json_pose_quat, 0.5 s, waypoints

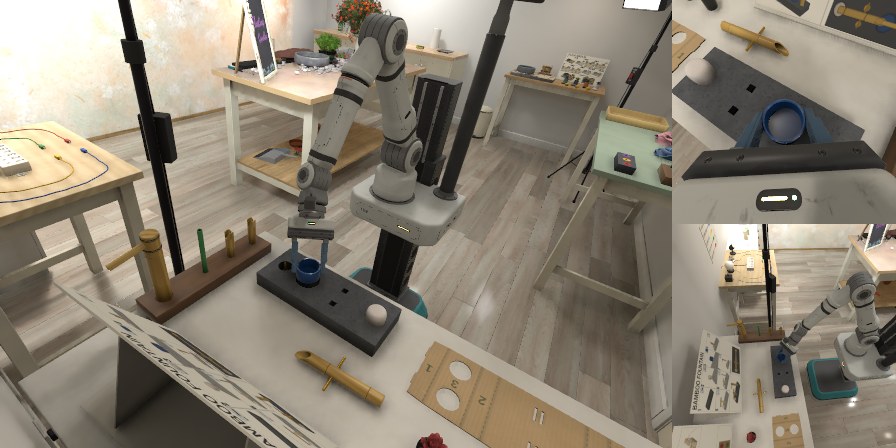R 600 55 77, 54 42 -73, 62 -78 1, 57. Base. Camera 1109 433 647, -70 -44 -56, -58 81 10
{"arm": {"position": [0.600, 0.055, 0.077], "rotation": [0.117, -0.878, -0.306, -0.348], "gripper": 0.057}, "base": [0.000, 0.000, 0.000]}

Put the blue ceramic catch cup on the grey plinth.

{"arm": {"position": [0.599, 0.056, 0.064], "rotation": [0.119, -0.880, -0.301, -0.346], "gripper": 0.046}}
